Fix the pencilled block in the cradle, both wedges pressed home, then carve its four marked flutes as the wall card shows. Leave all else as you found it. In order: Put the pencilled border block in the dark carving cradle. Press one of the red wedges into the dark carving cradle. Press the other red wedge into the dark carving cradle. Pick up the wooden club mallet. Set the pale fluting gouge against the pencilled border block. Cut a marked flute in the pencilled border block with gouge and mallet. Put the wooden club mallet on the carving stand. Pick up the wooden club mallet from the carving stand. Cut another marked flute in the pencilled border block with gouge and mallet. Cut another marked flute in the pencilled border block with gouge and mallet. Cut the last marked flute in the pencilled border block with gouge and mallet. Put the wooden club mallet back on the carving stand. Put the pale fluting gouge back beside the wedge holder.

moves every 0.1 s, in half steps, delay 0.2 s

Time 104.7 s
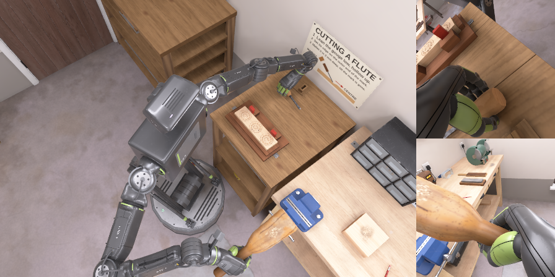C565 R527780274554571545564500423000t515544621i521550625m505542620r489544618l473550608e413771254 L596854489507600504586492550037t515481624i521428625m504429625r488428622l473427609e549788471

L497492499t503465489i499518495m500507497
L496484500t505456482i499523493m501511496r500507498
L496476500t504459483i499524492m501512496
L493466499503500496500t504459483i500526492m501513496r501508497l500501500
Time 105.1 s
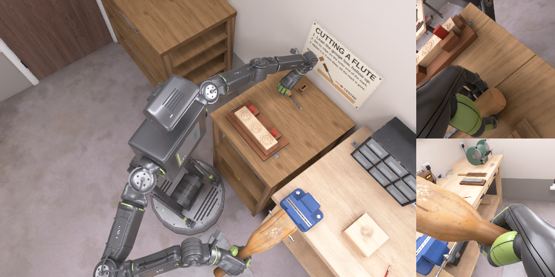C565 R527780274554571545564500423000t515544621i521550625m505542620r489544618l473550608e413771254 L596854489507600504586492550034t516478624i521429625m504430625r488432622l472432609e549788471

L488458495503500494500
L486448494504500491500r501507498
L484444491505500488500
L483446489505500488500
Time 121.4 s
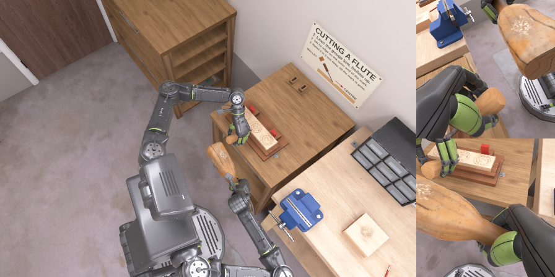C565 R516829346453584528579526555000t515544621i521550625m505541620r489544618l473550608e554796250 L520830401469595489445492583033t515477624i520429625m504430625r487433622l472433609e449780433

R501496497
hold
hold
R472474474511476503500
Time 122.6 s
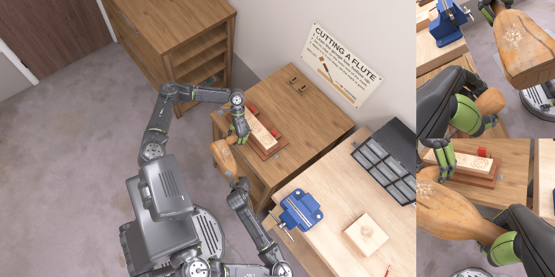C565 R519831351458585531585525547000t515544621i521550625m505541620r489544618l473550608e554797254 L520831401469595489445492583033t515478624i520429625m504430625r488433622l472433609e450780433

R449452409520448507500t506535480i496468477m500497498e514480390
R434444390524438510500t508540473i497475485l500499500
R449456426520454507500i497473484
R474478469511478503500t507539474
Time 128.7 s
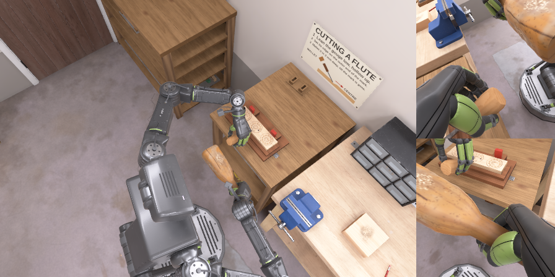C565 R514827339449583523566521572000t515545621i521549625m505540620r489544618l473550609e554794241 L520831400470595489446492583033t516478624i521430625m504431625r488434621l472433609e450780433

hold
hold
hold
L499494494
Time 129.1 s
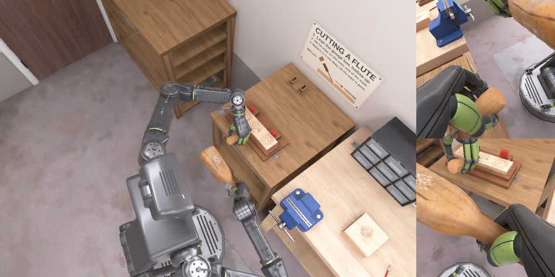C565 R513827340448582522564521574000t515545621i521549625m505540620r489544618l473549609e554794240 L520831401469594489445492583033t516478624i521430625m504431625r488434621l472433609e450780433

hold
L498496496
hold
hold
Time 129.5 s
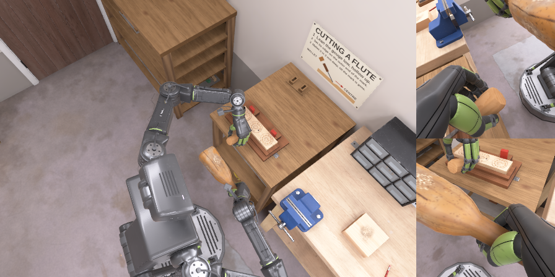C565 R513827339448582522564521574000t515545621i521549625m505540620r489544618l473549609e554794240 L520831400469595489445492583033t516478624i521430625m504431625r488434621l472433609e450780433

hold
R529518532499522494500 L497496495
R558542569492546489500
R568550588485562490500t506536478 L497498499
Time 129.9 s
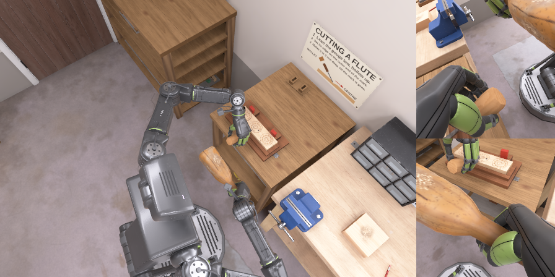C565 R513827340449583522565521573000t515544621i521549625m505540620r489544618l473549609e554794240 L520831400469595489445492583033t516478624i521430625m504431625r488434621l472433609e450780433

R551534574489556492500
R494490494507498501500e501494493
R443450408523440508500t506537477l500499499e510468379
R435444392523432508500
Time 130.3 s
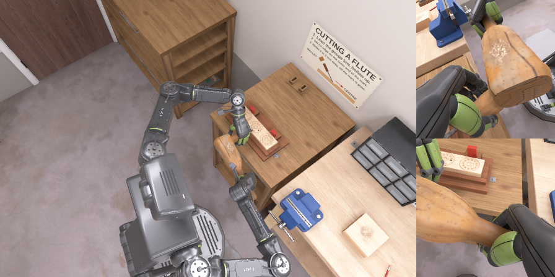C565 R524836356463588529586521546000t515544621i521548625m505540620r489544618l473550609e552799260 L520831401470595489445492583033t514478624i521430625m504431625r488433622l472433609e450780433

R453458430519454506500i496466478
R481480474510480506500
R495490498l500501501
hold
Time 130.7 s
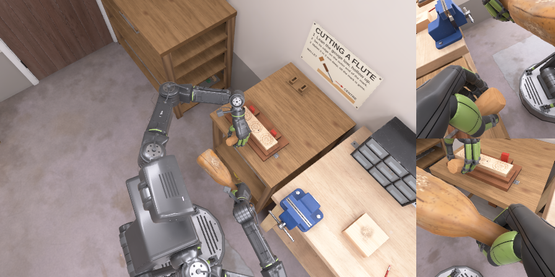C565 R513828338450584522561516577000t515545621i521549625m505540620r489544618l473548608e554794239 L520830399470595489445492583033t516478624i521430625m504431625r488434621l472433609e450780433

L499498498
R497494495l501499500
Rt506536478
R523510517498514501500
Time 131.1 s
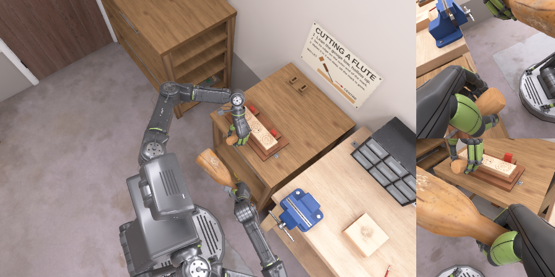C565 R514828339449583522561517578000t515545621i521549625m505540620r489544618l472549609e554793238 L520831400469594489445492583033t516478624i521430625m504431625r488434621l472433609e450780433

R568536559488536499500
R603554585484548500500l500499500 L499498498
R621558589488546499500e498512585
R558524539497520499500e499500537
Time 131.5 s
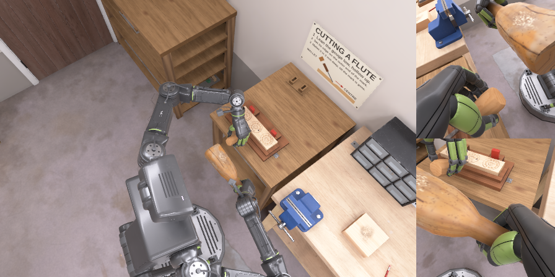C565 R523833347454585524572521566000t515545621i521549625m505540620r489544618l473548609e554795244 L520831400469595489445492583033t516478624i521430625m504431625r488434621l472433609e450780433

R449464457508490502500t506537477e501490468
R375428404512474505500l502497499
R378434413512474505500l501499499
R421458447509482504500
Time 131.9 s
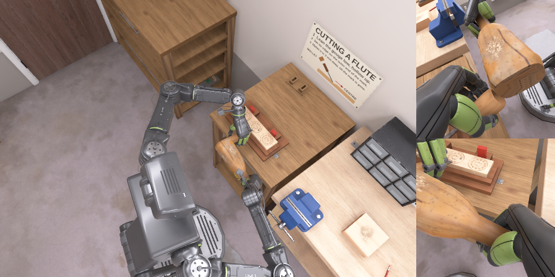C565 R525835349454586524575522562000t515544621i521549625m505539619r489544618l473547609e554796250 L520831400469594489445492583033t515478624i521430625m504431625r488434621l472433609e450780433

R468480479
hold
hold
R498494496
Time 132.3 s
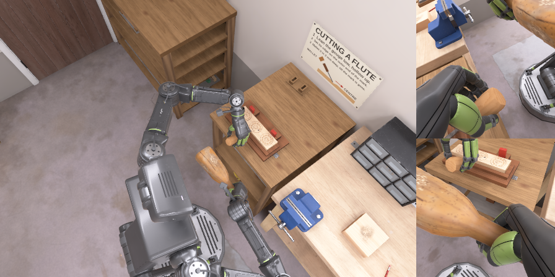C565 R511828340451584522567520571000t515544621i521549625m505539619r489544618l473547608e554795243 L520831400469595489445492583033t515478624i521430625m504431625r488434621l472433609e450780433

hold
hold
R497494499
L500498500
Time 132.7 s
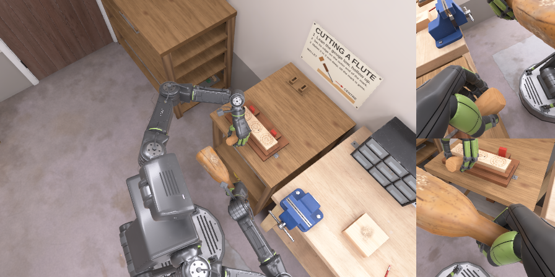C565 R511828340451584522567521571000t515544621i521549625m505539619r489544618l473547608e554795243 L520831400469595489445492583033t516478624i521430625m504431625r488434621l472433609e450780433

hold
Lt503458483r500505498
R498494496
hold
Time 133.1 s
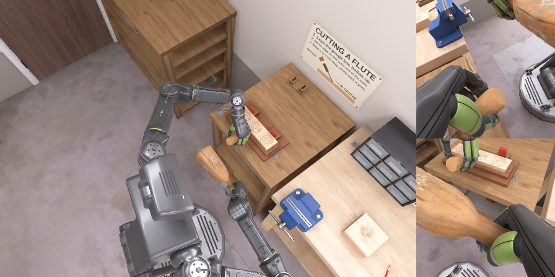C565 R511828340451584522567521571000t515544621i521549625m505539619r489544618l473547608e554795244 L520831400469595489445492583033t515478624i521430625m504431625r488434621l472433609e450780433

L499494498
L500492500
L503492501
L504496503
L503500501
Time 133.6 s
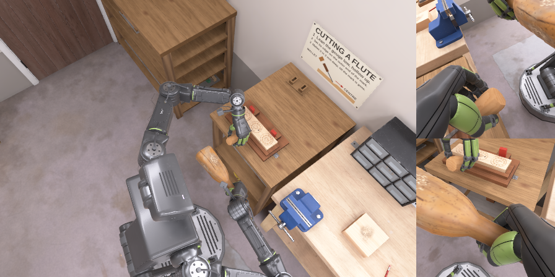C565 R511828340451584522567521571000t515544621i521549625m505539619r489544618l473547608e554795244 L520831400469595489445492583033t515478624i521430625m504431625r487434621l472433609e450780433

L500502500
L499502498
L498500496
hold
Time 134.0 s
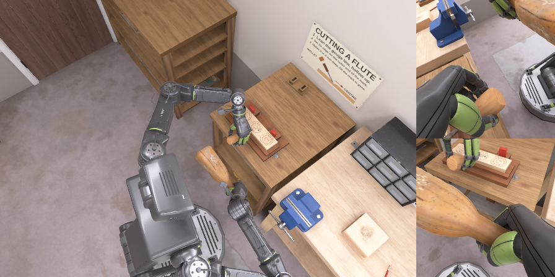C565 R511828340451584522567521571000t515544621i521549625m505539619r489544618l473547608e554795244 L521831401469595489445492583033t515478624i521430625m504431625r487434621l472433609e451780432

hold
Lm501512495r500505499
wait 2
Rt505536478i496466477 L501498497
hold
L499498498
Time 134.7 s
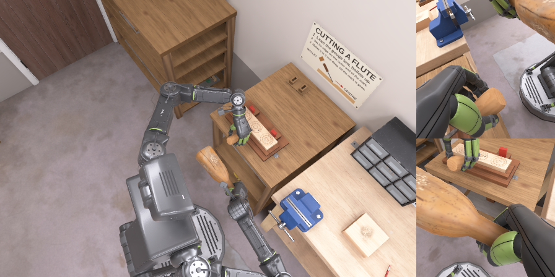C565 R511828340451584522567521571000t515544621i521548625m505539619r489544618l473547608e554795244 L521831401469595489445492583033t515478624i521430625m504431625r487434621l472433609e451780432

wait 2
L498494496
L494492494
L492492493
L492496493
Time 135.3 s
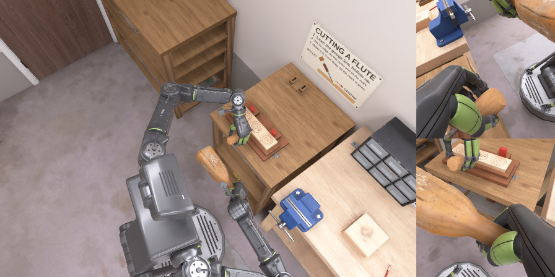C565 R511828340451584522567521571000t515544621i521548625m505539619r489544618l473547608e554795244 L521831401469595489445492583033t515478624i521430625m504431625r487434621l472433609e451781432

L494502494
hold
L498502496
hold
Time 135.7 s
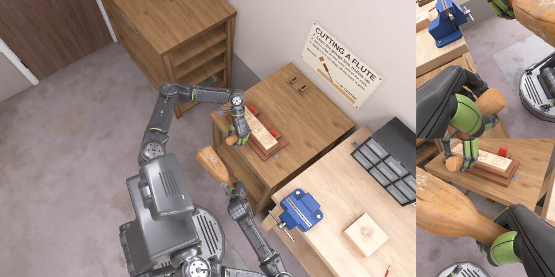C565 R511828340451584522567521571000t515544621i521548625m505539619r489544618l473547608e554795244 L520831400469595489445492583033t515478624i521430625m504431625r487434621l472433609e450780433

L499498498
hold
R506500503503502501500
R551526536502516499500
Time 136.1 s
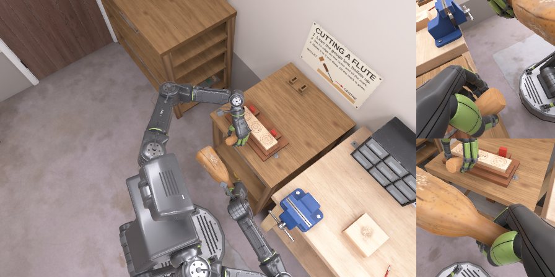C565 R511828340451584522567521571000t515544621i521548625m505539619r489544618l473547608e554795244 L520832400469595489445492583033t515478624i521430625m504431625r487434621l472433609e449781433

R601556569500530496500e494518540
R627564584497536495500e495516557
R609548571498530496500e495512555
R504494500504504500500e498502501
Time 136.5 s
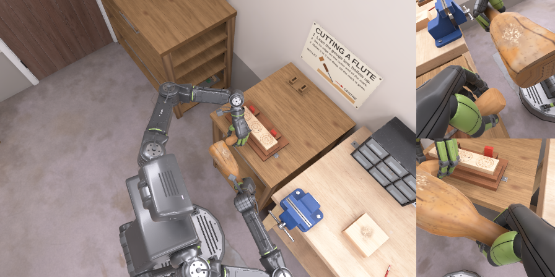C565 R525836350457586526577521560000t515544621i521548625m505539619r489544618l473547608e554797248 L519832400470595489445492583033t515478624i521430625m504431625r487434621l472433609e450781433

R397442423511480503500i496468478e499492448 L492498489499500503500t508457483
R365430402512474505500t508541472i496473484l500499500e497490445
R394448430510478506500i496471483
R449474464506488503500t507539473i496471482
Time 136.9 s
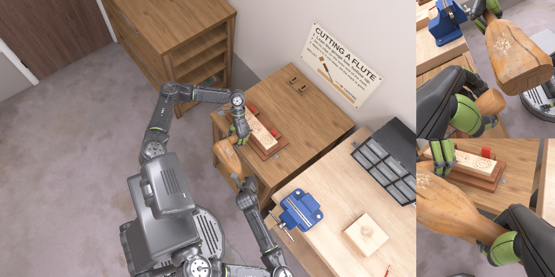C565 R520834347456586526574519564000t515544621i521548625m505539619r489544618l473547608e554797249 L520832401469594489445492583033t515478624i521430625m505431625r487434621l472433609e450781433

R483488489t507538474i496469481
R499494498l501499500
hold
hold
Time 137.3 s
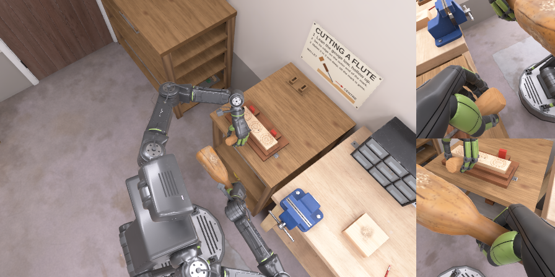C565 R510830341453585524569517571000t516545621i521550625m505539619r489544618l472548608e553797244 L519832400469594489445492583033t516478624i521430625m505431625r487434621l472433609e450781433

R497494490507488505500 L499494494
R503494485513470507500 L501494493
R540510510509486504500 L501496493
R588534555498526501500 Lt503458482i499525491r501505499
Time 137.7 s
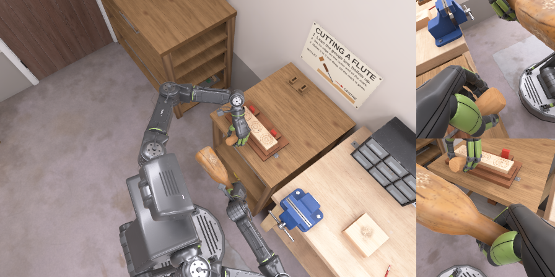C565 R510830340451584522564518575000t516545621i521550625m505539619r489544618l473547608e553796243 L520832400469594489445492583033t516478624i521430625m505431625r487434621l472433609e450781433

R619554586490556499500t506538474i496469481e497522579
R623556593486566496500e495520600
R549518535496528497500t506537475 L499498498
R439458446514472504500t507540473i496472484m500497499
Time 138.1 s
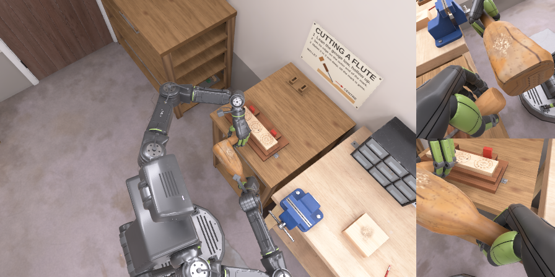C565 R529839353457586527578520560000t516545621i521549625m505539619r489544618l473547608e553798247 L520832400469595489445492583033t515478624i521430625m505431625r487434622l472433609e450781432

R386432398517448507500
R383436406517448507500t507538474i496469482e500470428
R427458444513466507500e499476460
R472482481506486506500
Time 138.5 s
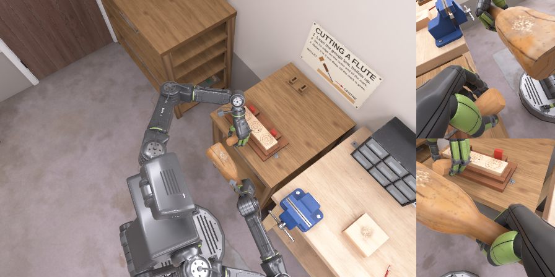C565 R517833343451584523564517575000t516546620i522551626m505537618r489544618l473547608e553797243 L520832399469594489445492583033t515478624i521430625m505431625r487434622l472433609e450781433

hold
hold
R498494496
hold
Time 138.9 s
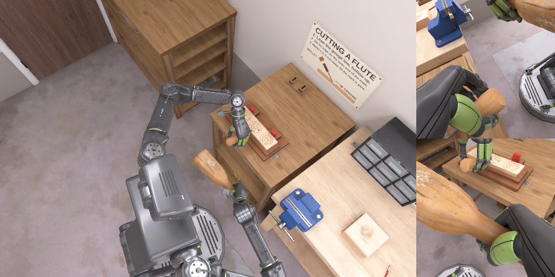C565 R511830339447583520555516582000t516546620i521551626m505537618r489544618l473546608e553794237 L520832400469594489445492583033t515478624i521430625m505431624r487434622l472433609e450781432

hold
L497496495t505457482m500511496r501507498
L498496496
hold
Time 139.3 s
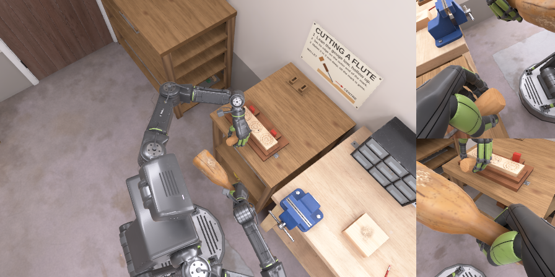C565 R511830338447582520555516582000t516546620i521551626m505537618r489544618l473546608e553794237 L520832400469594489445492583033t515478624i521430625m505431624r487434622l472433609e450781433

hold
hold
R551518536495526498500
R604544576486552494500
R627556593483562493500
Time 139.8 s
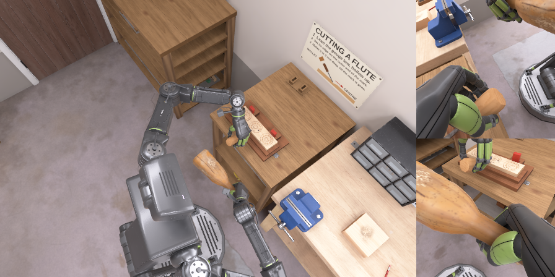C565 R511830339447582520555516582000t516546620i521550626m505537618r489544618l473546608e553794237 L520832400469594489445492583033t515478624i521430625m504431624r488434622l472433609e450781433

R605546577488554495500t507537475i496468481e495516584
R504496500503504501500e499498503
R413444419516458505500t507539474i496471482e502480424
R381432396518446508500t508539473e500476411
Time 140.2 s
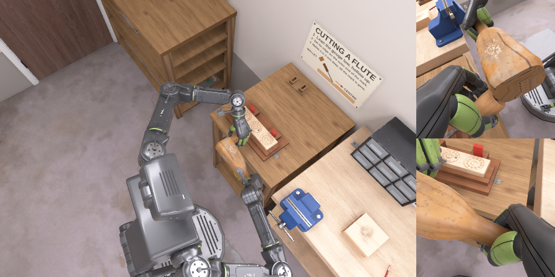C565 R532841356459587526580521555000t515545620i521548625m505536618r489544618l473548609e553798254 L521832401470595489445492583033t513479624i520430625m504431624r488434622l472433609e450781432

R398442421517454507500t507537474i496469481e497480440
R449468460512474505500e496488468 Le505494497
R483486489
Ri496470482
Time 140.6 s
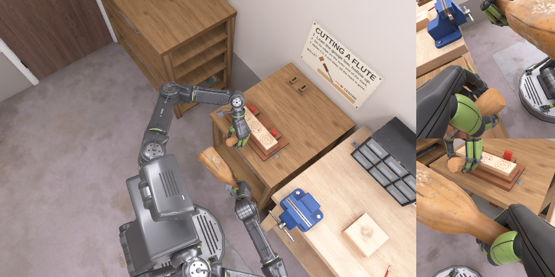C565 R513830339450584520558516580000t515547620i522550625m505537618r489544618l473547608e554794239 L519831399469594489445492583033t515478624i521430625m504431624r488434622l472433609e450781433

hold
hold
hold
R550522534495526498500 L497496495
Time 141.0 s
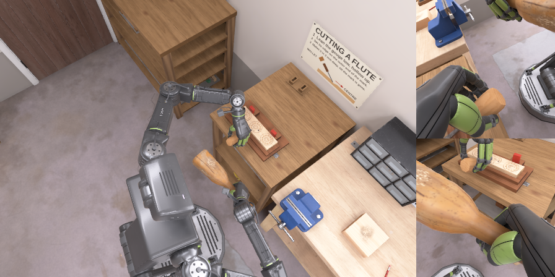C565 R511829339448584518555516582000t515547620i522550625m505537618r489544618l473547608e554793238 L520832400469594489445492583033t515478624i521430625m504431624r488434622l472433609e450780433

R605548573486552496500
R630560594484564495500 L499498498
R604548578489554497500e495516587
R503496501503504501500e500496504
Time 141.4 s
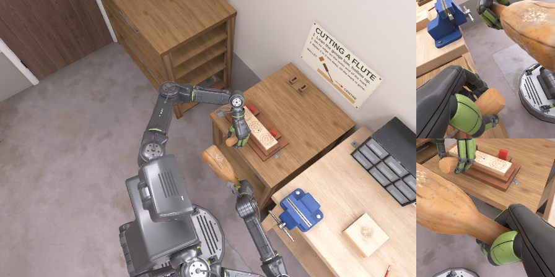C565 R522835346454586522569519570000t515547620i522550625m505537618r489544618l473546608e554796245 L520831399469594489445492583033t515478624i521430625m504431624r488434622l472433609e450780433

R413444419516458505500t508539473i496472483e502478424 Lt508457482i500523492m500510497
R381432394518446508500t508537474e500472407 L492494486
R400442420517454507500t507536475i496469482e497476436
R450468459510474506500e496490468
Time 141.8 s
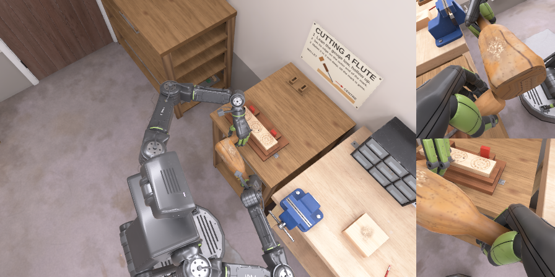C565 R525837349455586522571519568000t515547620i522550625m505536618r489544618l473547609e554796246 L520832400469594488445492583033t515478624i521430625m504431624r488434622l472433609e450780433

R483488489e496498488
hold
R501494502504500503500
hold
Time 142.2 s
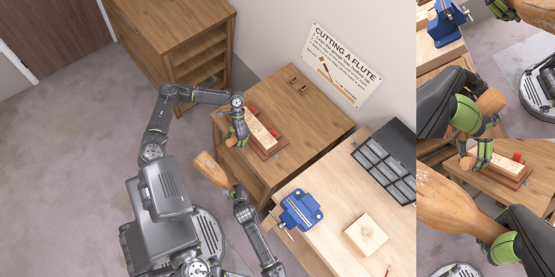C565 R511830337449584517554516583000t515547620i522550626m505536617r489544618l473546608e554793237 L519831399469594489445492583033t518478624i522430625m504431625r488435622l472433609e450780433

hold
L499494498t501458482i498525491
L497492499
L498490496
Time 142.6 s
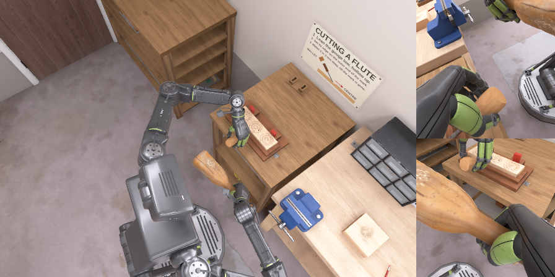C565 R511829338449584517554516583000t515547620i522550626m505536617r489544618l473546608e554792238 L519831399469594489445492583033t518478624i522429625m504431625r488435622l472433609e450780433

L502488495
hold
hold
hold
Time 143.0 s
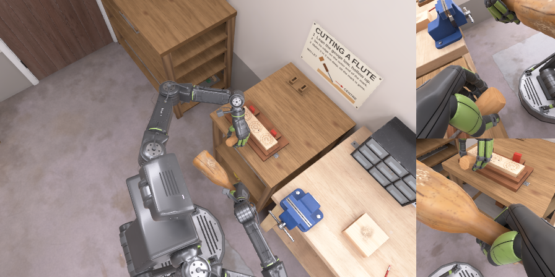C565 R512830338449584517554516583000t515547620i522550626m505536617r489544618l473546608e554792238 L520830399469594489445492583033t517478624i521429625m504431625r488435622l472433609e450779433

hold
hold
Rt507536476i496468481
L499498498t501458482
L500498500
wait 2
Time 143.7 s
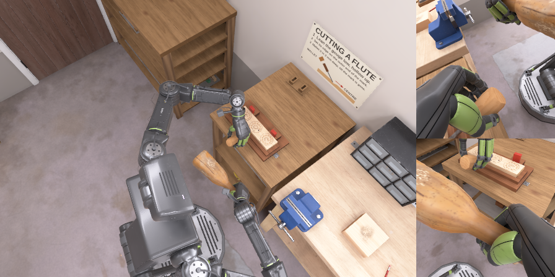C565 R512830338449584517554516583000t515547620i522550626m505536618r489544618l473546608e554792238 L520830399469594489445492583033t517478624i521429625m504431625r488435622l472433609e450779433

hold
L496494502499506498500
L496494509495510496500
L497494511494510497500t500458483
L495496507495510498500
